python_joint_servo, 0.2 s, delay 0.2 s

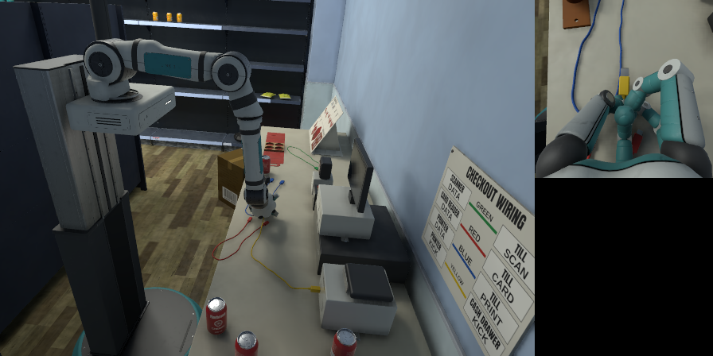R joints 0 84 89 -89 -45 153, 529 174 19, 10 70 -71, 50 -65 -57, 16, tips 0 17 120, 19 -10 106, 6 6 134, 14 -18 87, -7 -4 133. Torso joints 981. Base. Camera 604 -949 760, -6 88 -46, 99 10 5
arm.servo_j([0.006, 1.470, 1.553, -1.554, -0.778, 2.678])
arm.gripper.move(0.016)
arm.move_thumb(0.000, 0.017, 0.120)
arm.move_index(0.019, -0.010, 0.106)
arm.move_middle(0.006, 0.006, 0.134)
arm.move_ring(0.014, -0.018, 0.087)
arm.move_little(-0.007, -0.004, 0.133)
torso.move(0.981)
base.move(0.000, 0.000, 0.000)

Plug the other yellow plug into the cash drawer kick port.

arm.servo_j([0.019, 1.382, 1.638, -1.569, -0.781, 2.679])
arm.gripper.move(0.014)
arm.move_thumb(0.000, 0.019, 0.118)
arm.move_index(0.019, -0.010, 0.105)
arm.move_middle(-0.003, -0.001, 0.125)
arm.move_ring(0.013, -0.017, 0.093)
arm.move_little(0.003, 0.004, 0.124)
